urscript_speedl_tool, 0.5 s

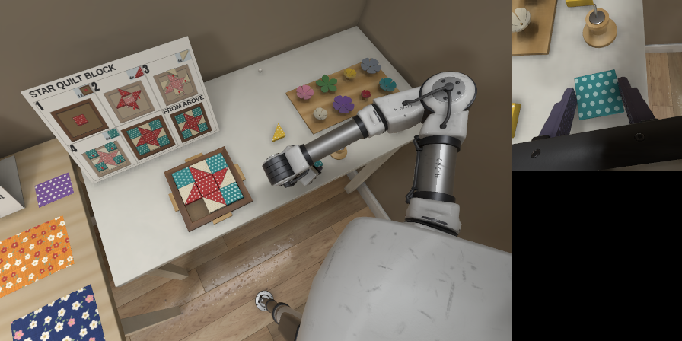R 192 767 359, 53 73 43, 64 0 -77, 53. Base. Camera 814, 3 92 39, 100 -3 0

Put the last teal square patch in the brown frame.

speedl(in_tool([-0.096, -0.054, -0.153, 0.45, 0.00, -0.48]), a=5)
rq_move(155)
set_base([0.000, 0.000, 0.000])
